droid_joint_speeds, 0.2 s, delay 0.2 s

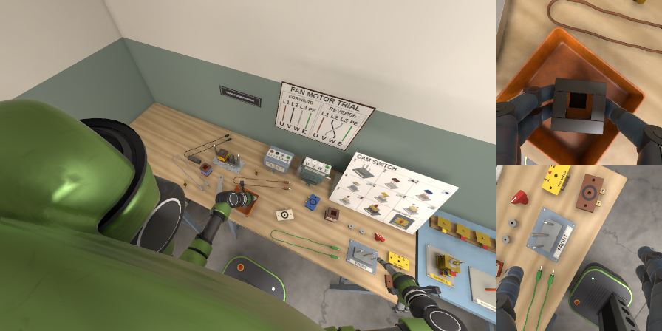R joints 52 -21 123 45 -86 91, 339 -401 196, 22 -14 -97, -80 -59 -10, 126, tips 0 -75 146, 12 74 147, -12 74 147. L joints 8 -21 99 39 -47 87, 411 240 50, 32 20 -93, 55 -83 1, 44, tips 0 30 145, 12 -31 146, -12 -31 146. Torso joints 841. Camera 92 35 983, 46 26 -85, 50 -87 0

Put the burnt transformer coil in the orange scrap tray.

[0.00, 0.00, 0.00, 0.00, 0.00, 0.00, 0.00, 0.000, 0.000, 0.000, 0.000, 0.000, 0.000, 0.000, 0.000, 0.000, 0.00, 0.00, 0.00, 0.00, 0.00, 0.00, 0.55, 0.000, 0.029, 0.001, 0.000, -0.024, 0.000, 0.000, -0.024, 0.000, 0.000]
